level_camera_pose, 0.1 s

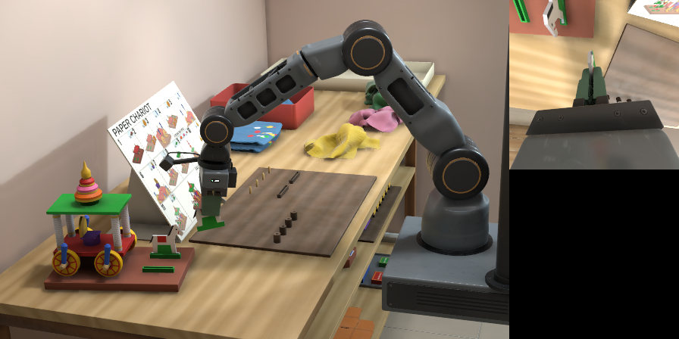R -130 704 1669, -15 99 4, -12 -5 99, 4. Base. Camera 815, -2 35 94, 100 5 0
R468676667485599504488495599004 B500500500

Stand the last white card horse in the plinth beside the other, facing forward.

R469676656480598503499497600005
